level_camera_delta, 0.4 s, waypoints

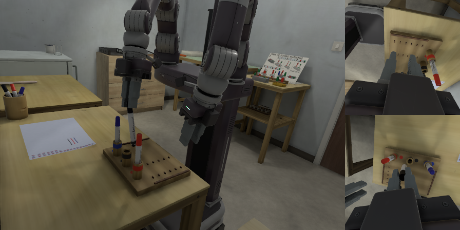R -102 196 586, -2 96 -29, -84 14 53, 13. L 75 264 538, -16 97 20, -81 -1 -59, 28. Base. Camera 1155, 4 35 94, 99 -10 0

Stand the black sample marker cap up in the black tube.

R498510498503490516487 L500500500 B500500500
